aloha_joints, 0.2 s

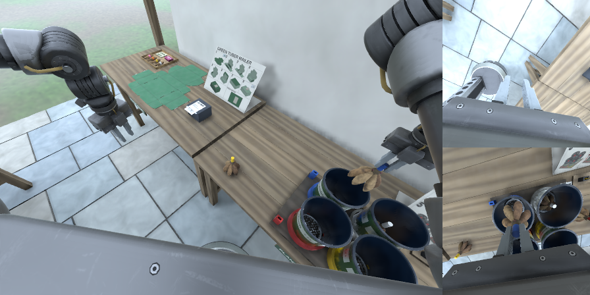R joints 111 -9 108 113 69 13 26, 449 -452 318, 1 0 -100, -62 -79 0, 15. L joints 121 55 -128 114 -72 11 35, 459 411 309, 0 0 -100, 94 -34 0, 26. Torso joints 824. Base. Camera 124 11 752, 60 9 -80, 14 -99 0
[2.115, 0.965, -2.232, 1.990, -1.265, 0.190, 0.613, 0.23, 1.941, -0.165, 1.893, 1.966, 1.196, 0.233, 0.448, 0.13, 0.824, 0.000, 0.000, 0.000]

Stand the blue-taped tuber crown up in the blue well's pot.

[2.114, 0.962, -2.231, 1.990, -1.264, 0.190, 0.616, 0.23, 1.915, -0.221, 1.915, 2.027, 1.192, 0.189, 0.449, 0.00, 0.824, 0.000, 0.000, 0.000]
